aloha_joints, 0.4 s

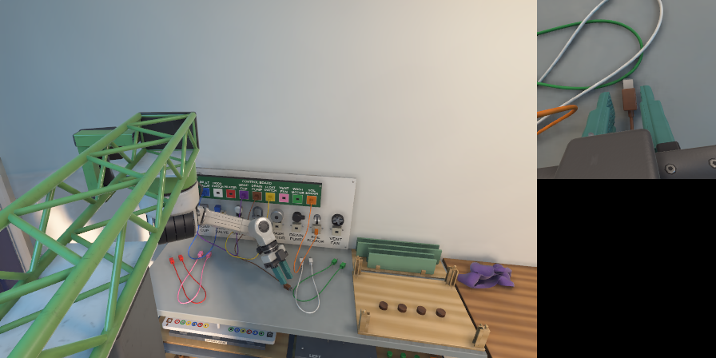R joints -20 67 115 88 -103 -50 74, 616 -320 44, -39 -43 -81, -75 66 0, 30. Torso joints 539. Base. Camera -387 -212 930, 91 -4 -42, -4 -100 0
[-0.354, 1.163, 2.011, 1.531, -1.803, -0.870, 1.298, 0.32, 0.539, 0.000, 0.000, 0.000]

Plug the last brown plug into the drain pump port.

[-0.413, 1.013, 1.977, 1.401, -1.921, -0.937, 1.567, 0.00, 0.539, 0.000, 0.000, 0.000]
